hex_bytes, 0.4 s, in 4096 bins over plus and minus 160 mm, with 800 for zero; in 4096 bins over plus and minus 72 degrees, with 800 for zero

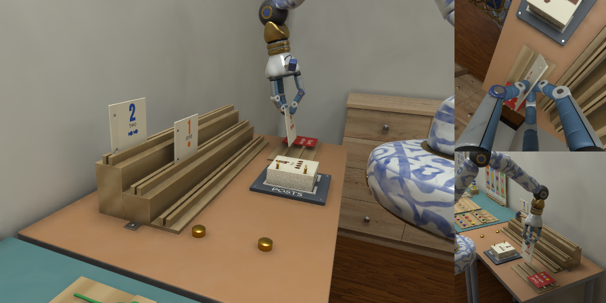R 174 161 872, 24 97 -9, -90 25 36, 1, tips 0 -9 147, 6 5 146, -6 5 146. Base. Camera 301, 1 31 95, 100 -5 0

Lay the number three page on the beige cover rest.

77C769930858806801FFF800800800800800800800800800800800800
